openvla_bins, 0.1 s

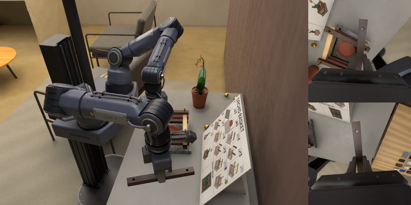R 20 213 749, 6 80 59, 16 58 -80, 19. L 5 69 1157, 6 80 59, -95 23 -21, 19. Base. Camera 937, -6 -80 -59

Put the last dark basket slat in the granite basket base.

128 128 128 128 128 128 1 128 127 132 128 131 130 0 128 128 128
